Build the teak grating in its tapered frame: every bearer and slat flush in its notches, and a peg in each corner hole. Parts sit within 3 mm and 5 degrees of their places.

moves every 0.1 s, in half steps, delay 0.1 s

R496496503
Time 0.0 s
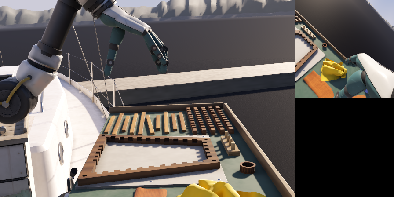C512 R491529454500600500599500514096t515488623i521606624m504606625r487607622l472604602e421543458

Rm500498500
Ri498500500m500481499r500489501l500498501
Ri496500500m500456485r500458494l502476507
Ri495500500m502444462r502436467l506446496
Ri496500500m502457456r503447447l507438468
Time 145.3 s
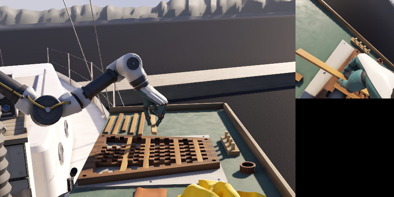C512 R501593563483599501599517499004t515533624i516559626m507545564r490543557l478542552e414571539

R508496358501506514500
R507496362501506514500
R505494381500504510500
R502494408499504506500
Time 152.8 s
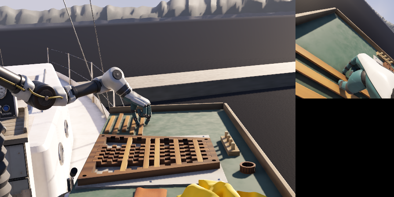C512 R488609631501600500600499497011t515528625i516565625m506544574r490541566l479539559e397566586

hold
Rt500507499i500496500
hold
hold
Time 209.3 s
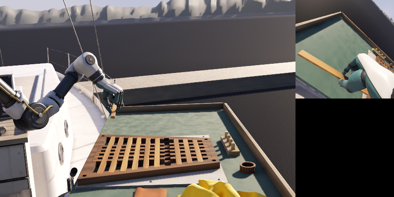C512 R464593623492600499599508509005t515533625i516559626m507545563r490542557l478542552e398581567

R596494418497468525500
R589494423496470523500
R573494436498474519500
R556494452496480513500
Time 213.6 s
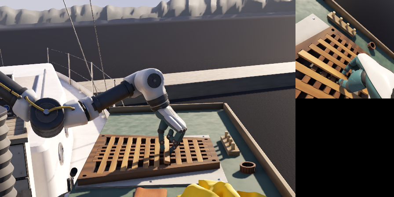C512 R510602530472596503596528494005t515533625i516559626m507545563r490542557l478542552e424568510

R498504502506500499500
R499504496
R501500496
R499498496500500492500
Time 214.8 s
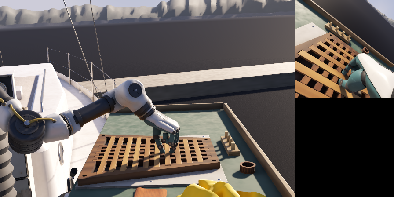C512 R510605530500600505600500496005t515532625i516559625m507545563r490542557l478542552e413574496

Rt500508498m500499501
Ri501494498
Rt500507498i501495498m500499502r500500501l501499501
Rt499505499i500496499m500500502r500500502l501499502
Ri500497499
R498498500t500502500i500499500m500500499r500500499l500501500
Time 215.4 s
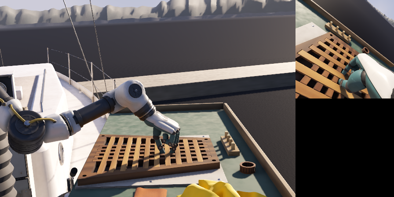C512 R510605530500600505600500496005t515532625i516559625m507544565r490542558l479541553e413574496

Rt500499500i500501500l500501499
Rt500497500i500503500
Rt500496500i500504500l500500499
R498494500
R498492500
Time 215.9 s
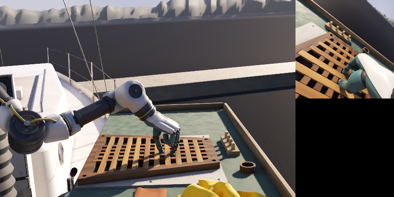C512 R510605530500600505600500496008t516530625i516561625m507544564r490542557l478542552e413574496

R498480500t499497500i499503500
R498464500i499503500
R498446500500500500500i499503500
R496438501t500500499i500501500m500499503r500499502l500500501
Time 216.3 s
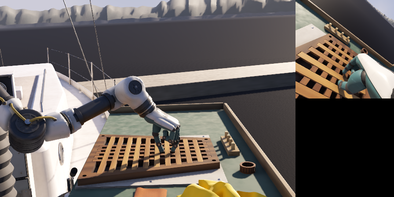C512 R510600530500600505600500496012t515527625i515564625m507544564r490542557l478542552e414572494

R496452503t500502499m500499505r500497503l501498505
R496474503t500502500m500500504r500499506l500499504
Rm499500502
Rm499500502r500500503l501498503
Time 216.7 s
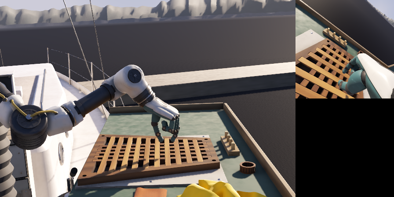C512 R510594530500600505600500496010t515529624i515565625m507544569r490540562l478540556e416570494

Rr500500502l501498503
Ri500501501m500500506l500500501
Rt499492501i500511502m500500511l500501500
Rt499478502i502524502m499512535r500500501
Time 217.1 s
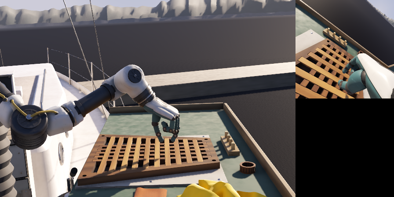C512 R510594530500600505600500496012t515528625i515568626m506543574r490540564l478540558e416570494

Rt500465500i506533500m497541549l500500501
Rt500466497i505527498m500560542r500500502
Ri506518496m501546521l500500501
Rm502527503l501500501
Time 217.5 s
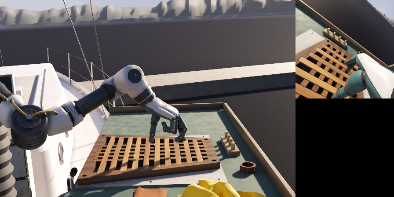C512 R510594530500600505600500496092t515491624i521601626m505595626r490540566l478539559e416570494

Rm501512499
hold
Rm500504500
R506496489500502500500t500511501i501491499m500487500
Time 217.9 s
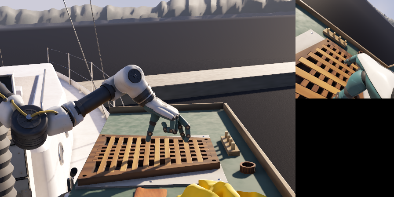C512 R510594530500600505600500496096t515488623i523601626m506606625r490540566l479539559e416570494

R522496467498506500500m500487500
R542496436496510501500t500515501i500491499m500488500
R562496412496514499500t500513500i500490499m500488500
R575496393496518499500t500513500i500486500m500488500
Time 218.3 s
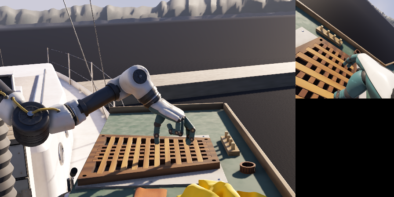C512 R517594520499600504599501490073t515503624i523590625m506591625r490540566l479539559e419566493

R577496387496518499500t500513500i500486500m500488500
R569494396494518499500t500512500i500487500m500488500
R555494418494514499500t500510500i500488500m500488500
R535496448496510499500t500509500i500489500m500488500
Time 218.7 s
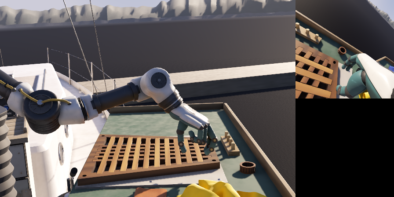C512 R531594500499600501598501479041t515518624i524573625m506575625r490540566l479539559e427559500

R513496475t500509500i500496500m500495500
R501496494t500503500i500497500m500495500
Rt500503500
Ri500499500m500499500
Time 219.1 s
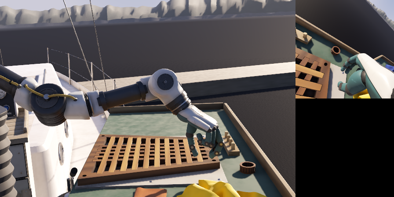C512 R534594496500600500597500477028t515524624i524567625m506568625r490540566l479539559e429557502

Rt501506499i500497500m500498499r500500498l500500499
Rt500502500i500499500m500499500r499500500l500499500
Rt501505499i500498500m500496499r500500499l500500499
R494494501t500501500m501500500r500500501l500500501
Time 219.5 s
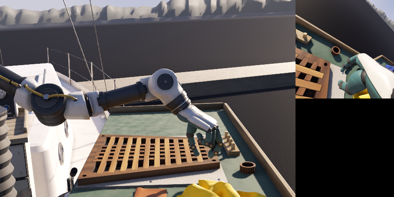C512 R534594496500600500597500477022t515528624i524565625m506566625r490540565l479539559e429557502

Rt500499500i500501500
Rm500502501
hold
hold
R496496501 B502498505
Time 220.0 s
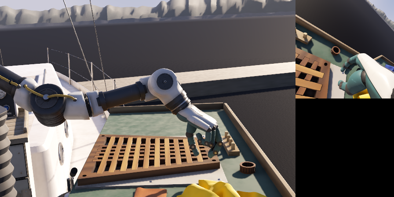C512 R533594497500600500597500477024t515527624i524566625m506567625r490540566l478539559e429557502

B510490519
B520481537
B528474552
B531472557
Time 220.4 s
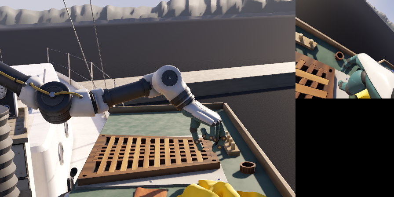C512 R543593510501600500599499484024t515527624i524566625m506567625r490540566l478539560e444557511

B528474551
B520481536
B509492517
hold
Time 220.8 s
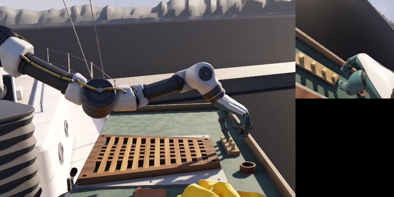C512 R565596539499600500600501497024t515527624i524566625m506567625r490540566l478539560e460557522

hold
hold
hold
hold
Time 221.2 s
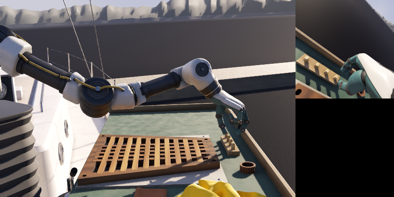C512 R561593538500600500600500497024t515527624i524566625m506567625r490540566l478539560e459557522

hold
hold
hold
hold
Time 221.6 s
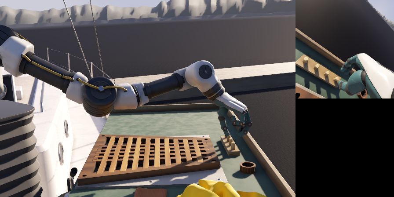C512 R563595538500600500600500497024t515527624i524566625m506567625r490540566l478539560e459557522

hold
R496516501
R495536503
R494544501
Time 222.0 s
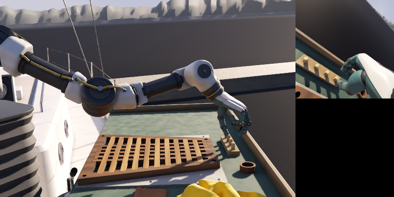C512 R563596538500600500600500497024t515527624i524566625m506567625r490540566l478539560e459558523

R496532499
R496518499
R494508501
R496502501
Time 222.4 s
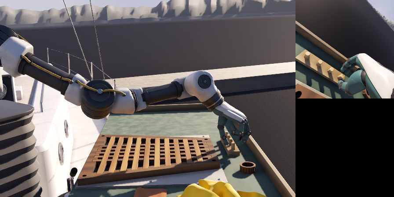C512 R562603538500600500600500497024t515527624i524566625m506567625r490540566l478539560e458559524

hold
hold
hold
Rt500504500i500496500m500495500
hold
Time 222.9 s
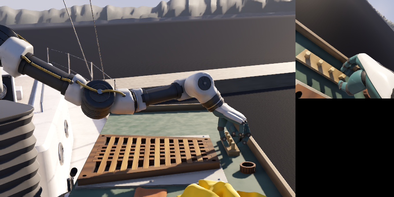C512 R563603538500600500600500497024t515527624i524566625m506567625r490540566l478539560e458559524

Rt500504500i500496500m500495500
Rt500504500i500496500m500494500
Ri500496500m500495500
Rt500503500i500496500m500494499
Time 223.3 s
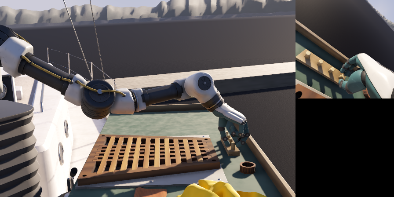C512 R563603538500600500600500497013t515532624i524561625m506560626r490540566l478539560e458559524

Rt500503500i500495500m500494499
Rt500503500i500495500m500495500
Rt500504500i500495500m500496500
Rt500501500i500499500m500501500
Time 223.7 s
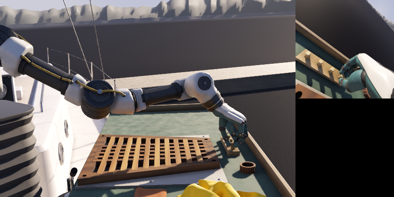C512 R563603538500600500600500497005t515534624i524556626m506554625r490540566l478539560e458559524

Rt500505499i499498499m500499499r500500499l500500499
Rt501509497i499497498m500497498r500500497l501500497
Ri499496498
Rt501509497i499494498m500495498r500500497
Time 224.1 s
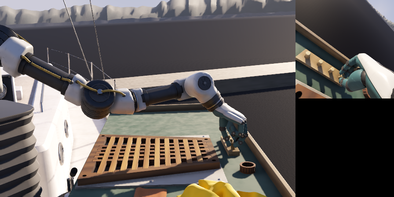C512 R563603538500600500600500497004t515536624i524556625m506554625r490540564l479539558e458559524

Rt500507498r500500497l501500498
Rl501500498
Rr500500497l500500498
Rr500500497l500500498
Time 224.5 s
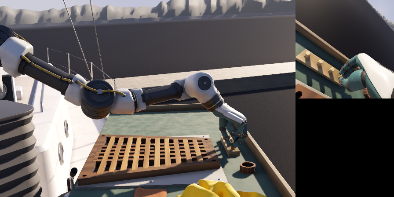C512 R563603538500600500600500497003t515536624i524555625m507553625r490540561l479539555e458559524

hold
Rt501508497r500501497l500501498
hold
hold
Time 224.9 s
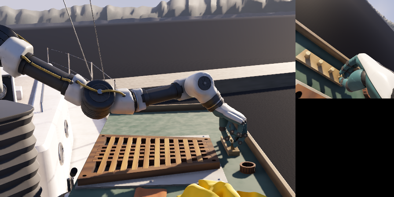C512 R563603538500600500600500497003t515536624i524555625m507553625r490541558l479540553e458559524

R494480499r500501499l500501499
R492464502502498500500
R482442514502488500500
R467436531504474499500r499501499l500501499
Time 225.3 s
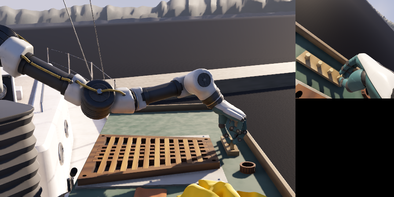C512 R562598539500600501600500499003t516536624i524555625m507553625r490541557l478541552e458559521

R447450551504458499500
R429474565506446501500
R415492574507440503500
R409496573509438502500
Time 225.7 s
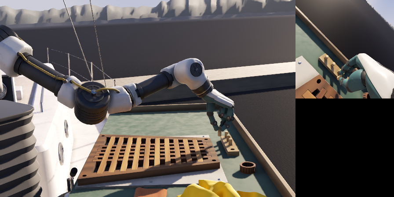C512 R550592551499600503595500531003t516536624i524555625m507553625r490542556l478542551e455559508

R404498572509438504500
R402496569509436504500
R399496565507436505500
R396496560505438507500
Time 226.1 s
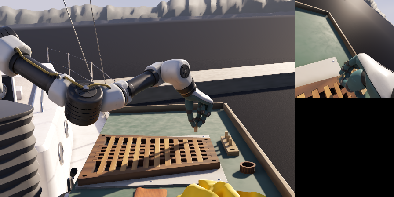C512 R532592564495600507575499566003t516536624i524555625m507553625r490542556l478542551e452554496

R391498556505438507500
R390498551505438507500
R387498545505436507500
R386496541504438507500
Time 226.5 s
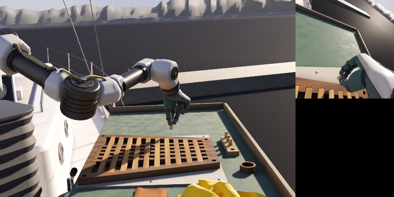C512 R511593574488599506542500591003t516536624i524555625m507553625r490542556l478542551e452549491

R385496535504438507500
R384498531502438508500
R385498525502438508500
R384496521500436510500
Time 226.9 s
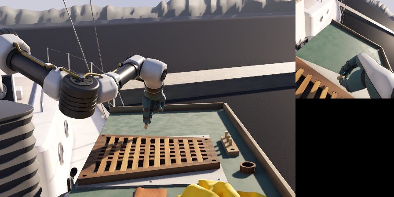C512 R489593580482598501503500600003t516536624i524555625m507553625r490542556l478542551e451550491

R384496513500436508500
R385498509498438509500
R391498503498438509500
R396498500498440509500
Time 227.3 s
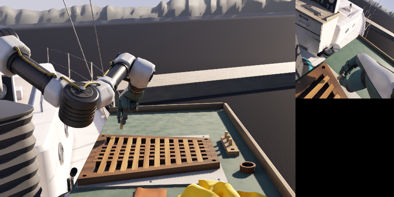C512 R467593581479597491463500593003t516536624i524555625m507552625r490542556l478542551e449559496

R412498499497448507500
R434498497497460505500
R463498499498478502500
hold
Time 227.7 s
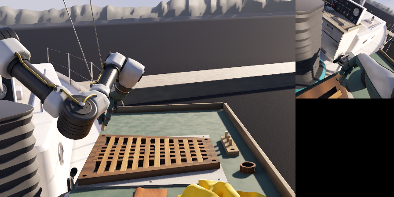C512 R454593580479597484438500579003t516536624i524555625m507552625r490542556l478542551e446567503

R496498501
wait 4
R500498502
hold
hold
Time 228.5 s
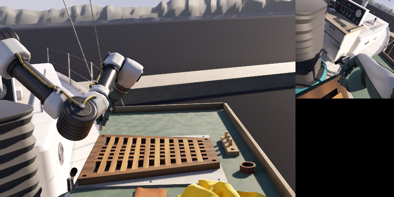C512 R454593580479596484438500579003t516536624i524555625m507552625r490542556l478542551e446568503

R498498502
hold
hold
R499516504498500500500
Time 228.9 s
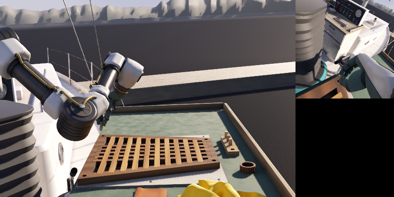C512 R454593580479596484438500579003t516536624i524555625m507552625r490542556l478542551e446568503

R502530508
R500532508
R501518506
R503508504
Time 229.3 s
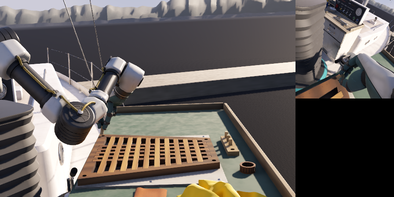C512 R454598581479596483438500579003t516536624i524555625m507552625r490542556l478542551e443573507

R505502505501500496500
R500498502508500488500
R493498497516500478500
R488498490521500471500
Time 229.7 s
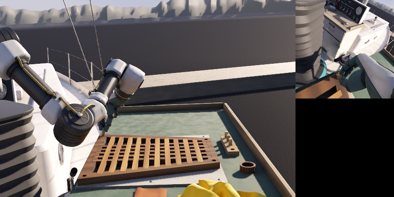C512 R455599582483598486438500579003t516536624i524555625m507552625r490542556l478542551e443571503

R486500491523498471500
R488504492518498478500
R491508498512500487500
R494510501505500495500
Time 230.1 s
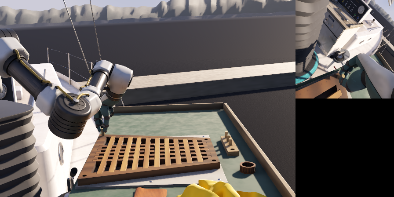C512 R453600580500600499438501578003t516536624i524555625m506552625r490542556l478542551e444560490

R496512501
R496512501
R498510500
hold
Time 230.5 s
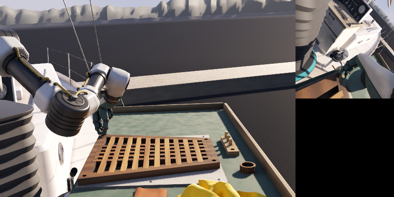C512 R453602581501600500438500578003t516536624i524555625m506552625r490542556l478542551e443561489

R498500500
Rt502508498r500501500
hold
hold
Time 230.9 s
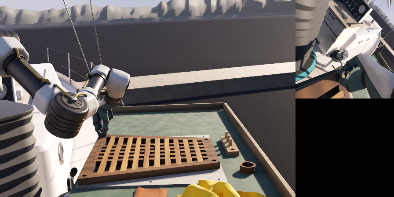C512 R453603581501600500438500578003t516536624i524555625m506552625r490542556l478542551e443561489

R498500500t501504499i499497499m500498499
Rt499500500i500499500m500499500r500499500
Rt500498500i500502500m500502500
R498498500t500496500i500505500m500505500
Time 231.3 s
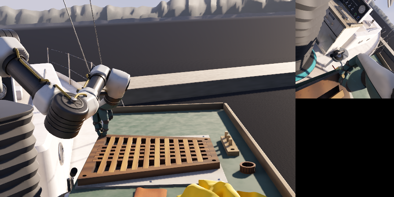C512 R453603581501600500438500578004t516535624i524555626m506552625r490542556l478542551e443561490

Rt500491500i501512500m500514500r500499502l500499501
R498492500t500491500i501513500m500516500l501497503
R498478502t499495500i500511499m500511500r500499506l500499504
R505464505500504500500t499500500i499504500m500503501l500499503
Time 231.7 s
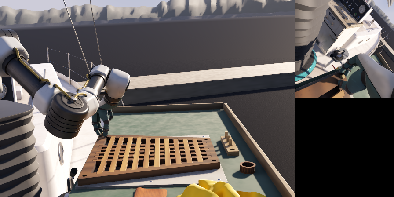C512 R453602580501600500438500578025t516526624i525567625m506566625r490541558l478540553e444560489

R531456512500520500500i499499500l501499506
R562458516500538500500t500501500r500500502
R591472518500554500500i500497500m500499500r500500502
R607486517500562500500r500500502
